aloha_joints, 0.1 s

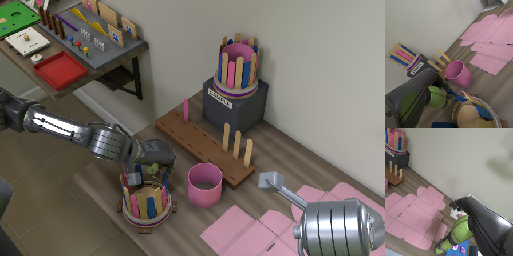R joints 91 66 -52 111 -101 98 -140, 452 -319 399, 0 0 -100, 100 0 0, 96, tips 15 -12 123, 21 106 124, 4 106 125, -13 107 122, -28 104 102. L joints 63 49 -80 117 34 -63 59, 488 134 114, 10 -2 -99, -95 30 -10, 0, tips 16 -40 124, 16 -53 125, 6 -45 63, -10 -43 56, -22 -42 51. Torso joints 427. Base. Camera 72 -393 1015, 48 49 -73, 71 -70 0
[1.107, 0.854, -1.395, 2.049, 0.591, -1.107, 1.023, 0.00, 0.016, -0.040, 0.124, 0.016, -0.053, 0.125, 0.006, -0.045, 0.063, -0.010, -0.043, 0.056, -0.022, -0.042, 0.051, 1.587, 1.156, -0.916, 1.942, -1.770, 1.718, -2.451, 1.00, 0.015, -0.012, 0.123, 0.021, 0.106, 0.124, 0.004, 0.106, 0.125, -0.013, 0.107, 0.122, -0.028, 0.104, 0.102, 0.427, 0.000, 0.000, 0.000]

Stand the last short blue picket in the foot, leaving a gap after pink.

[1.105, 0.856, -1.396, 2.045, 0.591, -1.102, 1.020, 0.01, 0.017, -0.048, 0.122, 0.018, -0.045, 0.122, 0.006, -0.045, 0.063, -0.011, -0.042, 0.056, -0.021, -0.042, 0.051, 1.587, 1.156, -0.916, 1.941, -1.771, 1.719, -2.451, 1.00, 0.015, -0.012, 0.123, 0.021, 0.106, 0.124, 0.004, 0.106, 0.125, -0.013, 0.107, 0.122, -0.028, 0.104, 0.102, 0.427, 0.000, 0.000, 0.000]
